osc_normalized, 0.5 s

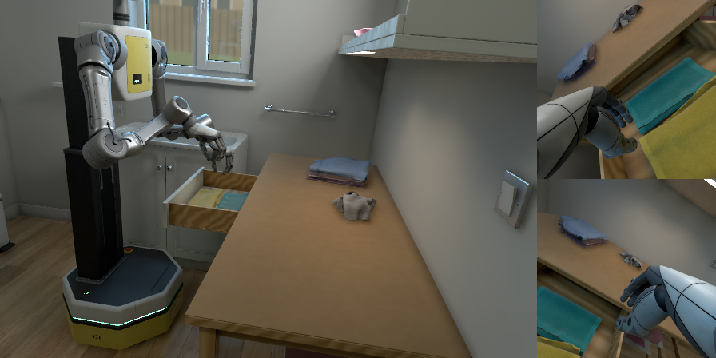R 477 -116 952, 17 10 -98, 98 -2 17, 28, tips 15 29 134, 25 73 136, 6 73 135, -12 73 131. L 438 143 808, -10 4 -99, -100 -1 9, 28, tips 15 -28 134, 25 -73 136, 6 -73 136, -12 -73 131. Base. Camera 845 -1474 1363, -10 94 -33, 99 13 8

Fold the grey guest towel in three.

[0.000, 0.001, 0.002, 0.000, 0.000, 0.000, 0.46, 0.000, 0.000, 0.000, 0.000, 0.000, 0.000, 0.000, 0.000, 0.000, 0.000, 0.000, 0.000, 0.184, 0.011, 0.304, -0.050, -0.101, -0.012, 0.45, 0.000, 0.000, 0.000, 0.000, 0.000, 0.000, 0.000, 0.000, 0.000, 0.000, 0.000, 0.000, 0.000, 0.000, 0.000]
